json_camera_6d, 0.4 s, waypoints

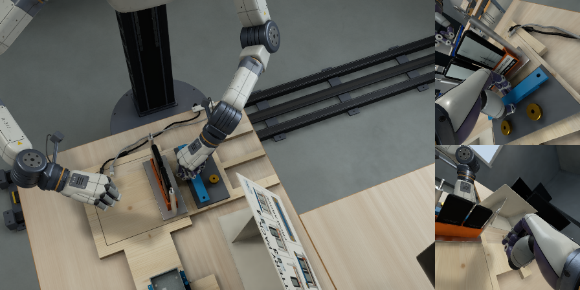R -258 135 1255, 44 52 74, 88 -8 -47, 0, tips 21 45 80, 17 48 124, 6 44 74, -10 40 66, -23 39 60. L -71 78 1442, 6 65 76, 93 -32 20, 22, tips 15 -27 124, 24 -64 125, 7 -64 126, -10 -40 62, -21 -40 56. Camera 1340, 2 -49 -87
{"right": {"position": [-0.258, 0.135, 1.255], "rotation": [0.182, -0.852, 0.491, 0.881, -0.081, -0.466], "gripper": 0.000, "thumb": [0.021, 0.045, 0.080], "index": [0.017, 0.048, 0.124], "middle": [0.006, 0.044, 0.074], "ring": [-0.010, 0.040, 0.066], "little": [-0.023, 0.039, 0.060]}, "left": {"position": [-0.071, 0.078, 1.442], "rotation": [-0.370, -0.689, 0.623, 0.927, -0.316, 0.201], "gripper": 0.022, "thumb": [0.015, -0.027, 0.124], "index": [0.024, -0.064, 0.125], "middle": [0.007, -0.064, 0.126], "ring": [-0.010, -0.040, 0.062], "little": [-0.021, -0.040, 0.056]}}

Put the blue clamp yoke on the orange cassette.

{"right": {"position": [-0.258, 0.134, 1.256], "rotation": [0.182, -0.852, 0.491, 0.881, -0.081, -0.466], "gripper": 0.000, "thumb": [0.021, 0.045, 0.080], "index": [0.018, 0.048, 0.125], "middle": [0.006, 0.044, 0.075], "ring": [-0.010, 0.040, 0.067], "little": [-0.023, 0.039, 0.060]}, "left": {"position": [-0.071, 0.069, 1.427], "rotation": [-0.370, -0.689, 0.623, 0.927, -0.315, 0.201], "gripper": 0.008, "thumb": [0.017, -0.045, 0.119], "index": [0.023, -0.055, 0.123], "middle": [0.006, -0.057, 0.123], "ring": [-0.010, -0.040, 0.058], "little": [-0.021, -0.040, 0.053]}}
